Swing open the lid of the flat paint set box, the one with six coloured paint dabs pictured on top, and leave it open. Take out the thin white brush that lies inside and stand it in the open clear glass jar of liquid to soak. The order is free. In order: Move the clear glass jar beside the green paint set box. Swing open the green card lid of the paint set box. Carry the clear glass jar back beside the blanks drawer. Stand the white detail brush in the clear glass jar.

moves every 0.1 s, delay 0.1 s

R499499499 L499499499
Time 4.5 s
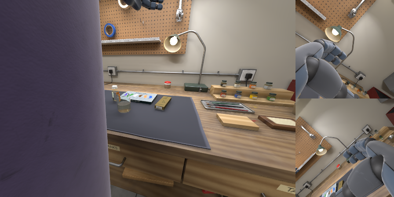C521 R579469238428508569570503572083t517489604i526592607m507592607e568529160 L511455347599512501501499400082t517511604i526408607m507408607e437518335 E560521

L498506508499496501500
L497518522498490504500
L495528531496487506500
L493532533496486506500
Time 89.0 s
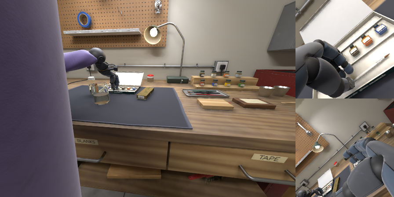C521 R575467248418508557558503582083t517489604i526592607m507592607e588519154 L450542396501600503490503401008t517472605i526448606m507448606e397508315 E552521

L500504500
L500503501
L500501501
L500500500
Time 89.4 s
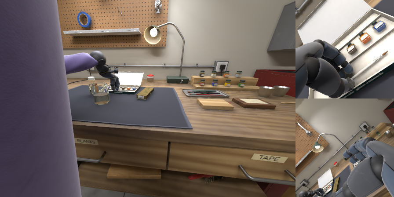C521 R576467249418508557558503582083t517489604i526592607m507592607e588519154 L450543397500600503490503401008t517472605i526448606m507448606e398508316 E552521

hold
L499498499
hold
hold
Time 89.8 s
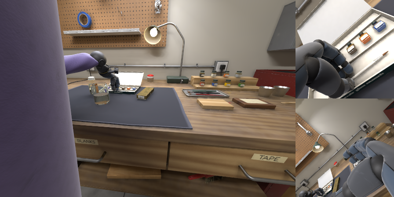C521 R576467249418508557558503582083t517489604i526592607m507592607e588519154 L450543397500600503490503401008t517472605i526448606m507448606e398508316 E552521

Lt500497500i500503500m500503500
hold
hold
hold
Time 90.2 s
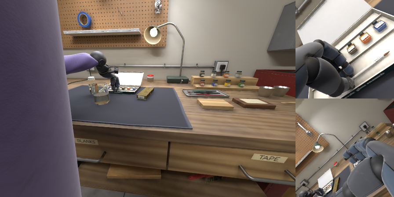C521 R576467248418508557558503582083t517489604i526592607m507592607e588519154 L450543397500600503490503401003t517469605i526451606m507451606e398508316 E552521

hold
hold
hold
hold
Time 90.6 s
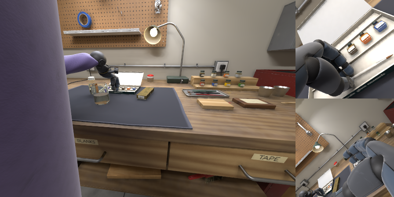C521 R576467248418508557558503582083t517489604i526592607m507592607e588519154 L450543397500600503490503401002t517469605i526451606m507451606e398508316 E552521

hold
L500498498500504500500
L499497498500507500500
L499497498501508500500
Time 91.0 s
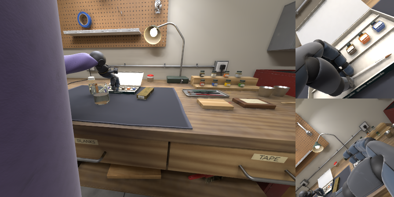C521 R576467248418508557558503582083t517489604i526592607m507592607e588519154 L450543397500600503485503401002t517469605i526451606m507451606e397508315 E552521

L499498498501508500500
L499499498500505500500
hold
hold
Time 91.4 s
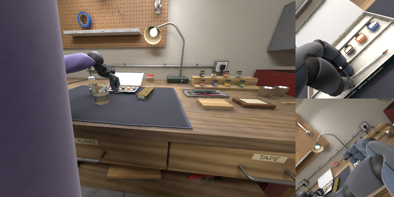C521 R576467249418508557558503582083t517489604i526592607m507592607e588519154 L450543397501600503478503403001t517468605i526451606m507451606e396508315 E552521

Lt500499500i500501500m500501500
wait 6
L500498498
hold
hold
hold
hold
hold
L500499498500501500500
hold
hold
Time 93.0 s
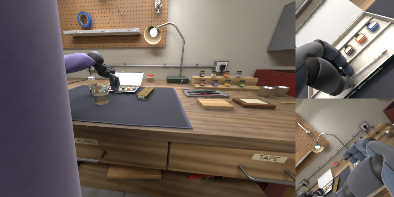C521 R576467248418508557558503582083t517489604i526592607m507592607e588519154 L450543397501600503477503403001t517468605i526452606m507452606e396508314 E552521

hold
Li500502499m500502499
hold
hold
hold
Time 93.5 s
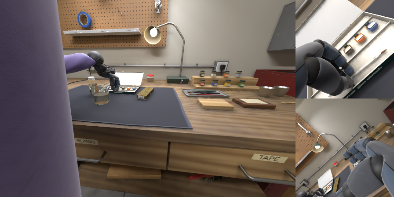C521 R576467248418508557558503582083t517489604i526592607m507592607e588519154 L450543397501600503477503403000t517468605i526453606m507453606e396508314 E552521

hold
hold
hold
hold
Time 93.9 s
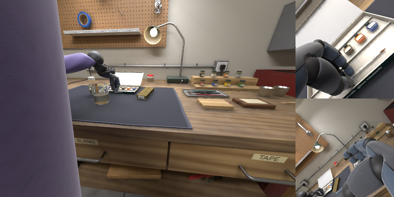C521 R576467248418508557558503582083t517489604i526592607m507592607e588519154 L450543397501600503477503403000t517468605i526454606m507454606e396508314 E552521

hold
L499500499
L499501499
hold
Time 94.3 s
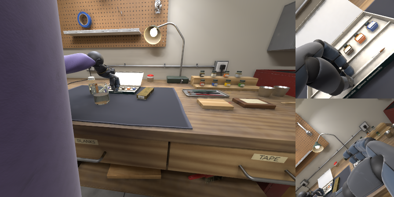C521 R576467248418508557558503582083t517489604i526592607m507592607e588519154 L450543397501600503477504403000t517468605i526454606m507454606e396508314 E552521

Lt500499501
L500498499t499499501
L500495498
L500493498t499500500
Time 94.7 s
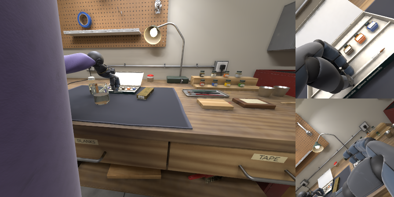C521 R576467249418508557558503582083t517489604i526592607m507592607e588519154 L450543397501600503477503403000t516467606i526454606m507454606e396508315 E552521

L499490499
L499489499t500501499
L500489499
L500492499
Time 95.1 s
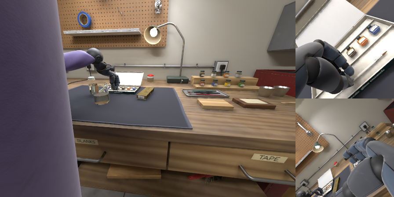C521 R576467248418508557558503582083t517489604i526592607m507592607e588519154 L450539397501600503477503403000t516467605i526454606m507454606e396507315 E552521

Lt501500500
hold
hold
L500498500496499501500
L500498502492498502500
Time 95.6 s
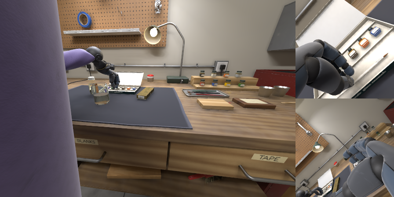C521 R575467248418508557558503582083t517489604i526592607m507592607e588519154 L450539397501600503477503403000t517468605i526454606m507454606e397506316 E552521

L500498503491498502500
L500498502490498502500
L500498502490498502500
L500498503491498502500
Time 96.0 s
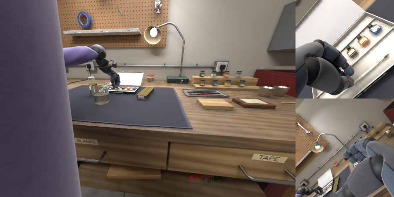C521 R575467248418508557558503582083t517489604i526592607m507592607e588519154 L450539398497599488480488403000t517467605i526454606m507454606e400498322 E552521

L499498503491498501500
L499498502491498501500
L499498500495499501500
hold
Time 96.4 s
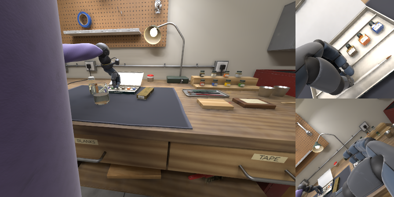C521 R575467249418508557558503582083t517489604i526592607m507592607e588519154 L450539400496597475483474405000t517467605i526454606m507454606e405495326 E552521

L499498498500500500500
L500498498
hold
Lt500505500i500506497m500507497
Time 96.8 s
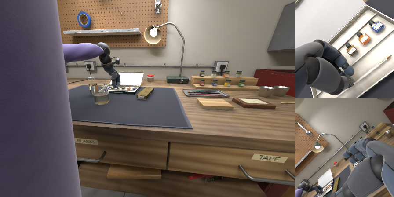C521 R576467248418508557558503582083t517489604i526592607m507592607e588519154 L450539399496597474483474405000t517467605i526454606m507454606e405495326 E552521

Lt500506501i500507497
Lt500506500i500507496m500507496
Lt499507500m500505497
Lt499507500i500502498
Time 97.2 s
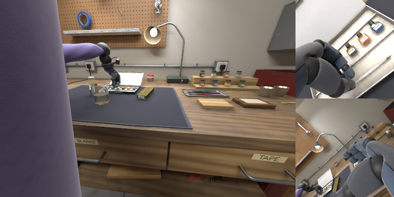C521 R576467248418508557558503582083t517489604i526592607m507592607e588519154 L450539399496597474483474405000t517474606i526462601m507462601e405495326 E552521

Lt499508500i500502498m500502498
Lt499507500m500502498
Li500501498m500502498
Li500501498m500502498
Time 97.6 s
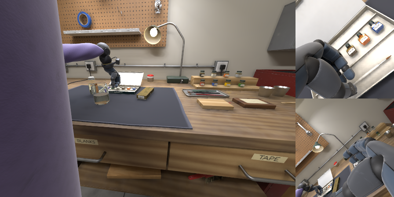C521 R575467248418508557558503582083t517489604i526592607m507592607e588519154 L450539399496597474483474405003t515483606i526464598m507464598e405495326 E552521

hold
Li500501498m500501498
Lm500501498
hold
Lt500499500i500495503m500496503
Li500496503
Li500496503
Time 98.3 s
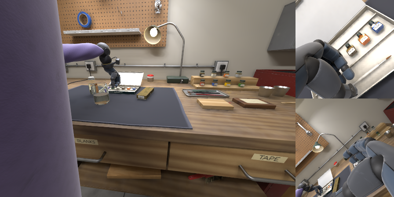C521 R575467248418508557558503582083t517489604i526592607m507592607e588519154 L450539399496597474483474405005t515483606i526462599m507462599e405495326 E552521

Li500498502m500498502
Li500498502
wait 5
L499504498
L499509497
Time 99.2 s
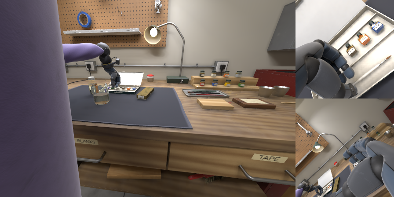C521 R576467248418508557558503582083t517489604i526592607m507592607e588519154 L450539399496597474483474405007t516483606i526460601m507460601e405496326 E552521

L499510497
L500507498
L499505499
L499504499
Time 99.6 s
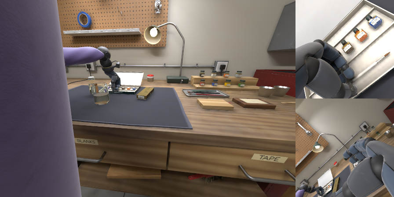C521 R576467248418508557558503582083t517489604i526592607m507592607e588519154 L450544399496597474483474405007t516482606i526460601m507460601e405497326 E552521

Lt500502500
L499501498t501501500
hold
Lt502499500
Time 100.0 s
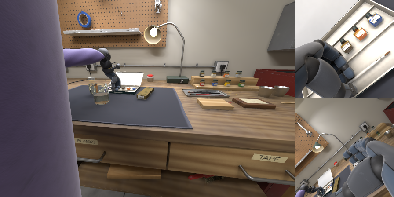C521 R575467248418508557558503582083t517489604i526592607m507592607e588519154 L450545399496597474483474405007t516482606i526460601m507460601e405498326 E552521

L500498498
Lt502498500
Lt499500500
hold
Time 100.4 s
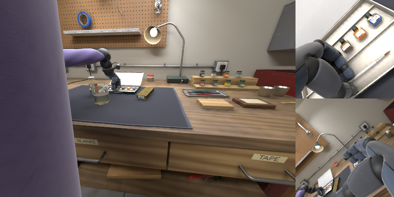C521 R575467248418508557558503582083t517489604i526592607m507592607e588519154 L450545399496597474483474405006t518481606i526460601m507460601e406498326 E552521

Lt498501500
L499499498
hold
L500499498
Lt500502500
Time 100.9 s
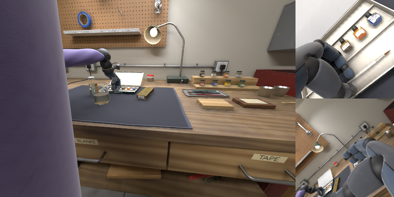C521 R575467248418508557558503582083t517489604i526592607m507592607e588519154 L450545399496597474483474405006t516482606i526460601m507460601e405498326 E552521

Lt500501500
Li500499501m500500501
Lt500495500
hold
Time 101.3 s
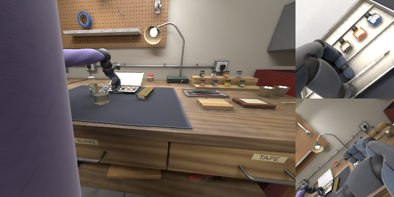C521 R575467248418508557558503582083t517489604i526592607m507592607e588519154 L450545399496597474483474405006t516482606i526460601m507460601e405498326 E552521

Li500498502
Lt501494500
Li500497501
hold
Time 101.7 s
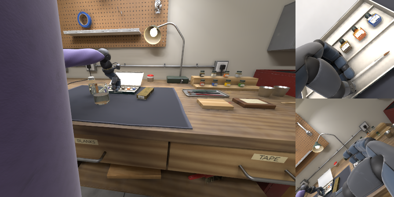C521 R576467248418508557558503582083t517489604i526592607m507592607e588519154 L450545399496597474483474405000t516475606i526460602m507460602e405498326 E552521

Lt501496500i500497500m500500499
Lt501495500
Lm500501498
Li500501500m500502499
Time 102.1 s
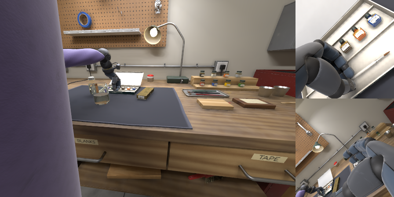C521 R576467248418508557558503582083t517489604i526592607m507592607e588519154 L450545399496597474483474405000t517474606i526459602m507459602e406498326 E552521

hold
L499500499t501497498m500501500
Lt501499498
Lt501501498m500501500
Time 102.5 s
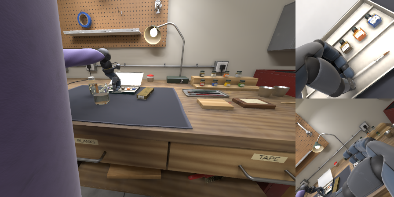C521 R576467249418508557558503582083t517489604i526592607m507592607e588519154 L450545399496597474483474405000t517473606i526460601m507460601e406498326 E552521

hold
Lt501500500i500499501
L499497498t502496500
L499496498t502495500i500498501
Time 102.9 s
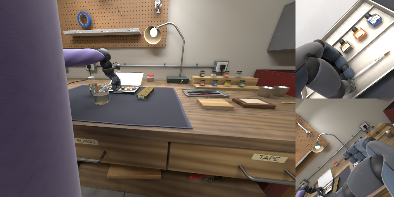C521 R575467248418508557558503582083t517489604i526592607m507592607e588519154 L450545399496597474483474405000t517474605i526460601m507460601e405498326 E552521

L500495499
L500494499t501495500i500498501
L499493499t500495500
L499494498t498501501i500499500
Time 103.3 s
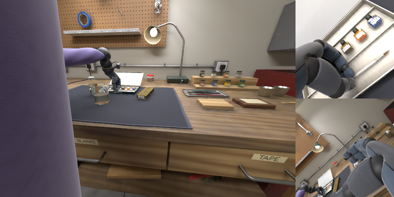C521 R575467248418508557558503582083t517489604i526592607m507592607e588519154 L450544399496597474483474405000t519470605i526459602m507459602e405497326 E552521

Lt498503500i500500499m500501499
hold
Lt499502500
hold
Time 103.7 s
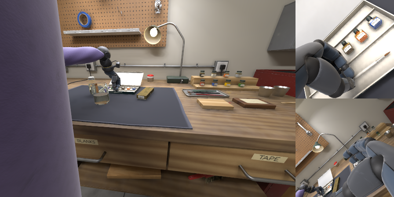C521 R575467248418508557558503582083t517489604i526592607m507592607e588519154 L450543399496597474483474405000t517473606i526460601m507460601e405497326 E552521

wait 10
Lt499508500
hold
Lt499508500
Lt499505500
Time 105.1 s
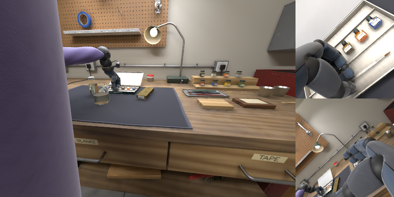C521 R575467248418508557558503582083t517489604i526592607m507592607e588519154 L450543399496597474483474405005t516480606i526460601m507460601e405497326 E552521

hold
Lt500502500
hold
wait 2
L500499500503500500500
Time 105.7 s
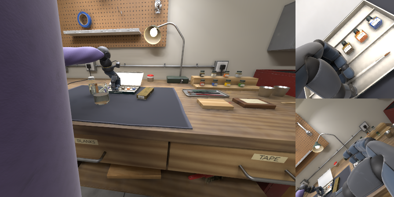C521 R575467248418508557558503582083t517489604i526592607m507592607e588519154 L450543399496597475483474405008t515483606i526460601m507460601e405497326 E552521

L500499502505500499500e496497498
L500500501504500499500
L499501499
hold
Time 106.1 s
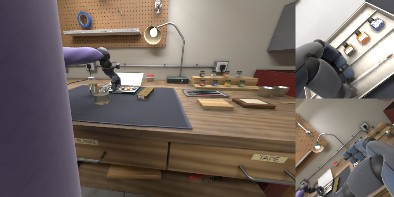C521 R575467248418508557558503582083t517489604i526592607m507592607e588520154 L450544400497598479483479404008t515483606i526460601m507460601e404496325 E552521

hold
hold
L500500498
L500501498
hold
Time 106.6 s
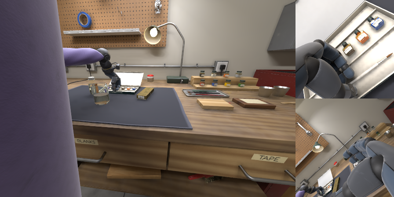C521 R576467248418508557558503582083t517489604i526592607m507592607e588520154 L450545400497598479483479404008t515483606i526460601m507460601e404497325 E552521

L499499498
hold
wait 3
L499499498
L499500498
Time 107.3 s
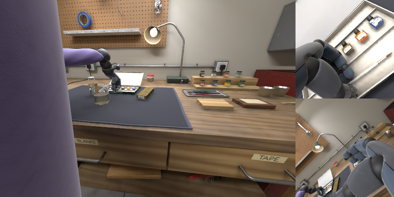C521 R576467248418508557558503582083t517489604i526592607m507592607e588520154 L450545400496598479483479404008t515483606i526460601m507460601e404497325 E552521

L500500498
hold
Li500500501
Li500499501m500500501
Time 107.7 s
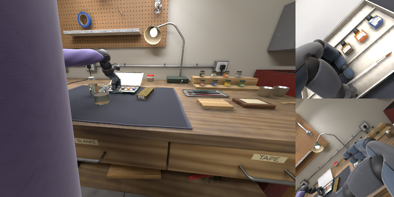C521 R576467248418508557558503582083t517489604i526592607m507592607e588520154 L450545400497598479483479404008t515484606i526460601m507460601e404497325 E552521

Li500500501m500501500
L499498498498500501500m500501500
L499497498495500501500i500499501
L499497498494500501500i500498501
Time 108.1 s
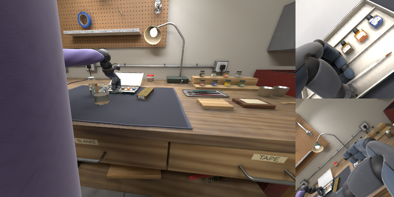C521 R576467249418508557558503582083t517489604i526592607m507592607e588520154 L450545400496597474483474405008t515484606i526460602m507460602e405497326 E552521

L499498497495500501500i500499500m500500499
Lm500500499
Lm500500499
Lm500500501
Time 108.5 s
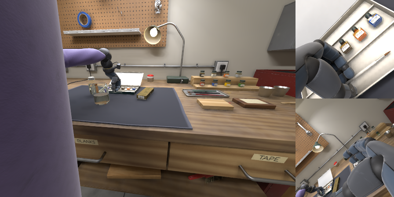C521 R575467248418508557558503582083t517489604i526592607m507592607e588519154 L450545399495596471483471406008t515484606i526460601m507460601e407498327 E552521

Lm500500501
Lt500496500m500501500
Lm500501500
hold
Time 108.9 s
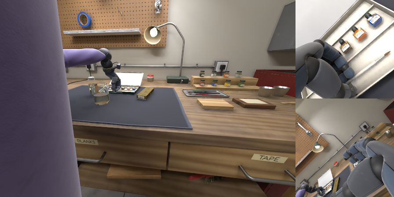C521 R575467248418508557558503582083t517489604i526592607m507592607e588520154 L450545399495596471483471406005t515480606i526460602m507460602e407498327 E552521

Lt501497500
hold
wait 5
L499498497
L499498496
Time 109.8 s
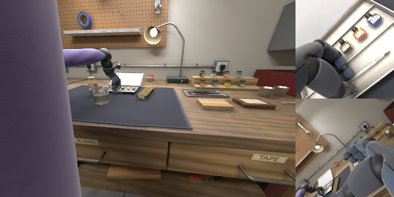C521 R575467248418508557558503582083t517489604i526592607m507592607e588520154 L450545399495596471483471406003t516478606i526460602m507460602e407498327 E552521

L499498496
L499498496
L499499497
hold
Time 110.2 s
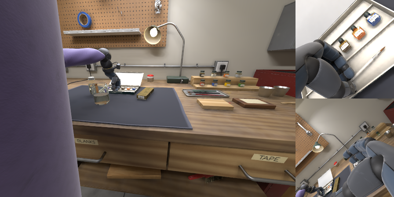C521 R575467248418508557558503582083t517489604i526592607m507592607e588520154 L450545398495596471483471406003t516478606i526460602m507460602e406497326 E552521

L500500498
L500501498
hold
hold
